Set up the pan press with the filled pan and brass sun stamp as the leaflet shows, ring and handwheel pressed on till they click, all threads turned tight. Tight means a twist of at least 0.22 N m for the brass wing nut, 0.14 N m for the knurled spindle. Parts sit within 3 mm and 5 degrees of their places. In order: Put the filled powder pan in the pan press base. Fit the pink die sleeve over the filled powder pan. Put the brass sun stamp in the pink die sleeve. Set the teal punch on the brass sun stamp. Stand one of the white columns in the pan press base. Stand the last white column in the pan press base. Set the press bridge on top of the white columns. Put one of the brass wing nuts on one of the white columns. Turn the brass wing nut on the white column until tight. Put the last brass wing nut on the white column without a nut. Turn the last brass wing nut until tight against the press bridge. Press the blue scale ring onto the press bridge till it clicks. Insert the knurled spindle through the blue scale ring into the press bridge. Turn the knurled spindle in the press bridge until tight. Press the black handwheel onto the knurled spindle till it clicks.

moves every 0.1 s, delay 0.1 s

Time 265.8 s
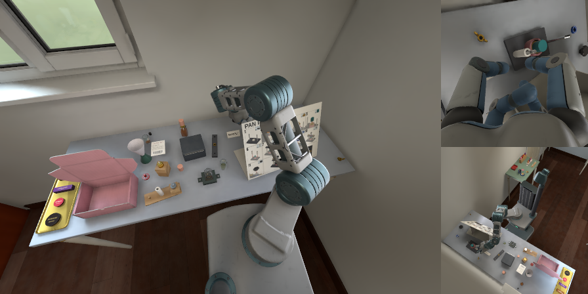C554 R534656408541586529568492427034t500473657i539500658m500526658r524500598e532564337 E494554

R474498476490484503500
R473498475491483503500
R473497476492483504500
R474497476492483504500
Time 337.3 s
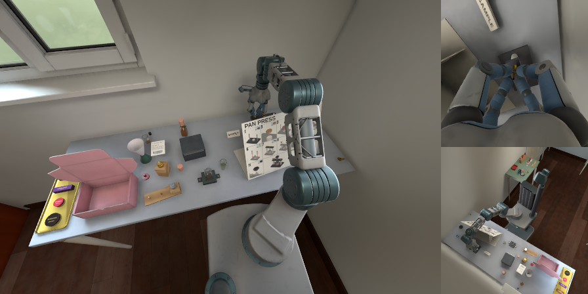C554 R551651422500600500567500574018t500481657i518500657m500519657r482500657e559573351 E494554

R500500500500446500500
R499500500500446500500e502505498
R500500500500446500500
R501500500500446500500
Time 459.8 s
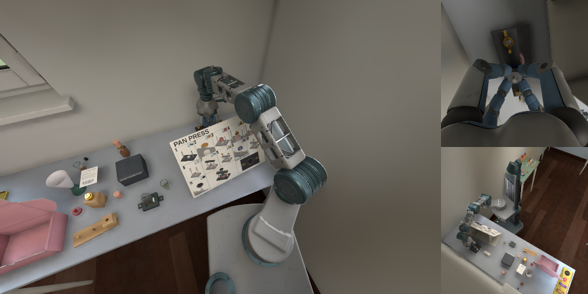C554 R485655407500600500427500432021t500480657i521500657m500520657r481500657e526577348 E494554

R500499500500556500500
R500499499500556500500e500499499
R500499499500557500500
R500499499500557500500
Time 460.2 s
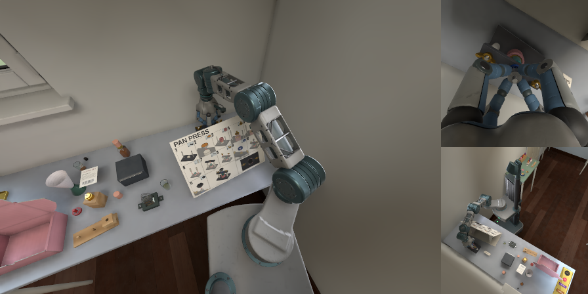C554 R485655407500600501401500517021t500480657i521500657m500520657r481500657e526576348 E494554

R499499499499556500500
R499499499500556501500
R499499499500556501500e501499500
R499499499500556500500
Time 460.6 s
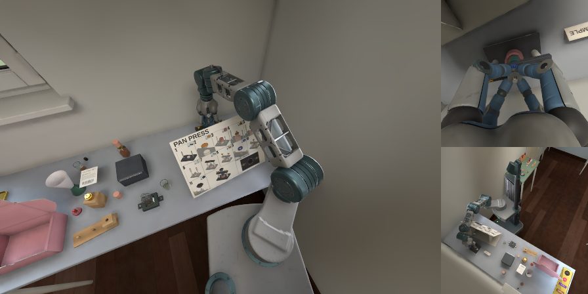C554 R485655407500600500445499584021t500480657i521500657m500520657r481500657e526574348 E494554

R499499500499556500500
R499499500500557500500
R499499500500557500500e500500500
R499499500500557500500
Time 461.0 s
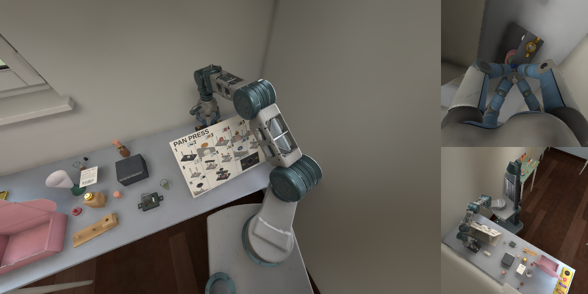C554 R486655407500600500514500599021t500480657i521500657m500520657r481500657e525574349 E494554

R499499500500556501500
R499498500500556501500
R498498500500556500500
R498499500500557500500e499498499
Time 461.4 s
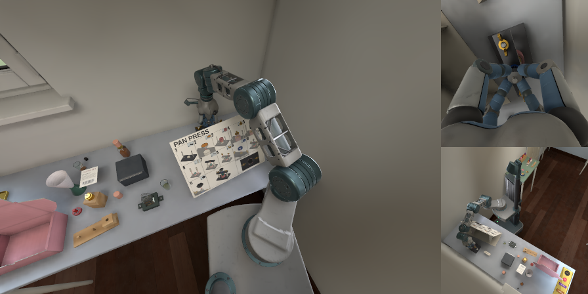C554 R485655406500600500582500558021t500480657i521500657m500520657r481500657e525573349 E494554

R499498500501557500500
R499498501501556500500
R499498501500556500500m501483492
R499498501500557501500m501483492e502500500
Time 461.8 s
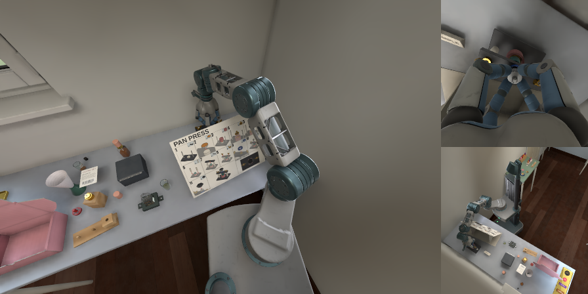C554 R485655407500600500598500480021t500480657i521500657m500520657r481500657e524571349 E494554

R499498501500553501500m501483492
R499498501500534500500m501483491
Rm501483491
R500498501501502500500m502483491
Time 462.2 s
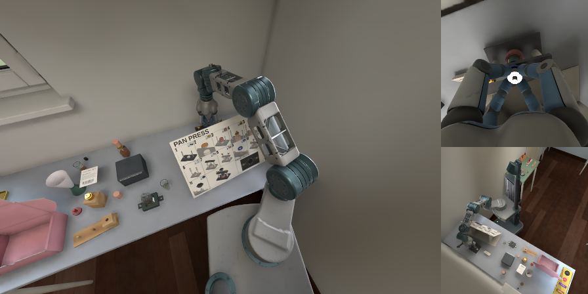C554 R485655407500600499575500434021t500480657i521500657m500520657r481500657e524571349 E494554

Rm502483491
Rm502483491
R500498501500499500500t500505498i490500496m501491496r509500496
R500498501500497501500t500501500i499500500m500500501r499500500
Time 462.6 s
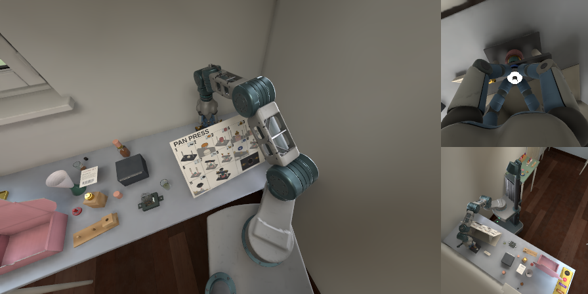C554 R485655407500600500575500434022t500480657i521500657m500520657r480500657e524571349 E494554

R500498501500484501500t500498500i502500500m500502500r498500500
R500499500500464500500t500496500i504500500m500504500r496500500
R500500500500450500500t500496500m500503499
R500500500500445500500
